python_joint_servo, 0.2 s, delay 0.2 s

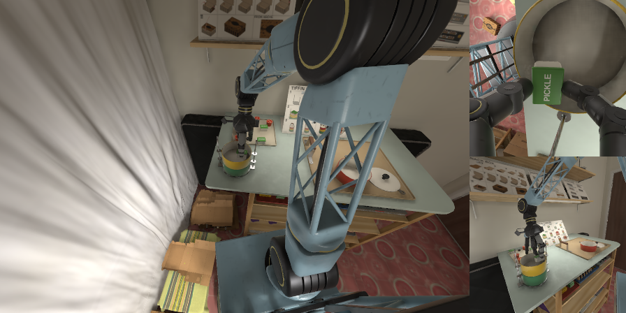R joints 1 15 5 112 6 71 21, 534 59 154, -32 10 -94, 89 -31 -33, 33, tips 0 -30 176, 30 122 159, 0 26 178, -30 120 160. Torso joints 471. Base. Camera 17 189 696, 66 -12 -74, -18 -98 0
arm.servo_j([0.023, 0.258, 0.094, 1.959, 0.101, 1.242, 0.361])
arm.gripper.move(0.033)
arm.move_thumb(0.000, -0.030, 0.176)
arm.move_index(0.030, 0.122, 0.159)
arm.move_middle(0.000, 0.026, 0.178)
arm.move_ring(-0.030, 0.120, 0.160)
torso.move(0.471)
base.move(0.000, 0.000, 0.000)

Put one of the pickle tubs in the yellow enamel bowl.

arm.servo_j([0.030, 0.303, 0.097, 1.974, 0.104, 1.212, 0.322])
arm.gripper.move(0.018)
arm.move_thumb(0.000, -0.022, 0.174)
arm.move_index(0.030, 0.121, 0.159)
arm.move_middle(0.000, 0.014, 0.175)
arm.move_ring(-0.030, 0.120, 0.161)
